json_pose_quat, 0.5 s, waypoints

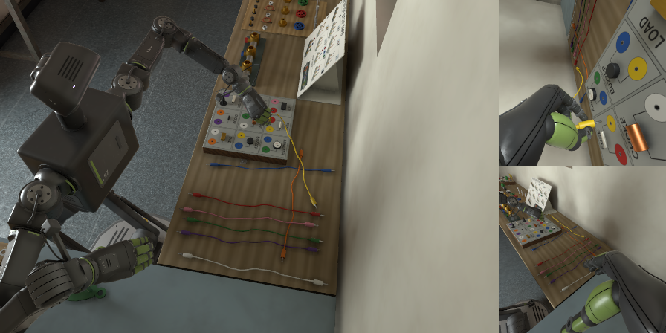R 322 -278 378, -31 38 -87, 77 64 1, 96, tips 15 -12 123, 21 106 124, 4 106 125, -13 107 122, -28 104 102. L 449 478 98, 60 32 -73, -49 87 -2, 2, tips 16 -36 124, 16 -60 125, 7 -45 63, -10 -43 57, -22 -41 52. Base. Camera 713 -546 1247, -18 56 -81, 94 34 2
{"right": {"position": [0.322, -0.278, 0.378], "rotation": [0.231, -0.410, -0.875, -0.111], "gripper": 0.096, "thumb": [0.015, -0.012, 0.123], "index": [0.021, 0.106, 0.124], "middle": [0.004, 0.106, 0.125], "ring": [-0.013, 0.107, 0.122], "little": [-0.028, 0.104, 0.102]}, "left": {"position": [0.449, 0.478, 0.098], "rotation": [0.357, -0.240, 0.899, 0.084], "gripper": 0.002, "thumb": [0.016, -0.036, 0.124], "index": [0.016, -0.060, 0.125], "middle": [0.007, -0.045, 0.063], "ring": [-0.010, -0.043, 0.057], "little": [-0.022, -0.041, 0.052]}, "base": [0.000, 0.000, 0.000]}

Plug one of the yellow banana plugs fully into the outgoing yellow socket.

{"right": {"rotation": [0.231, -0.410, -0.875, -0.112]}, "left": {"position": [0.451, 0.485, 0.089], "rotation": [0.377, -0.243, 0.889, 0.091], "gripper": 0.000, "thumb": [0.018, -0.043, 0.122], "index": [0.017, -0.053, 0.123], "middle": [0.007, -0.045, 0.064], "ring": [-0.010, -0.042, 0.057], "little": [-0.022, -0.042, 0.052]}}
